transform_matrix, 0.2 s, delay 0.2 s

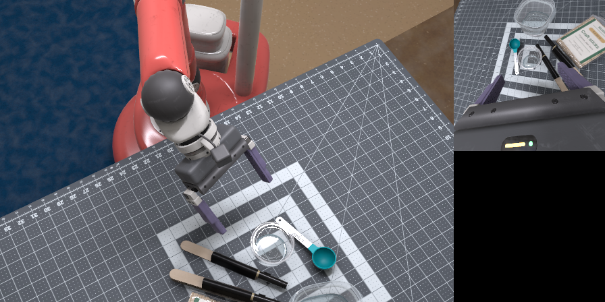R 494 242 907, 31 61 -73, 89 -46 0, 110. Camera 884 277 1836, -45 -8 -89, -22 97 3
matrix: 0.337 0.888 0.314 0.494 0.643 -0.460 0.611 0.242 0.687 -0.004 -0.726 0.907; gripper: 0.110

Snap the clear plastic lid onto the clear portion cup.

done
